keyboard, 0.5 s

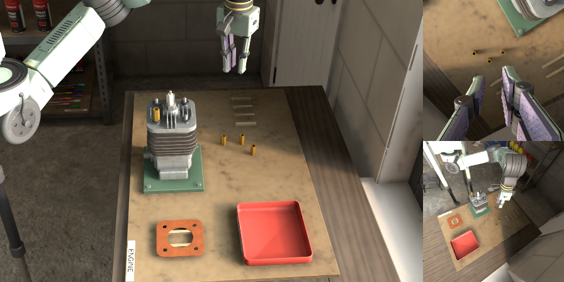R 71 726 1160, 0 100 -1, -87 1 49, 21. Base. Camera 1005, 1 64 77, 100 -2 0

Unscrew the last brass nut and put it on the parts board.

> a111 r15 s75 e33
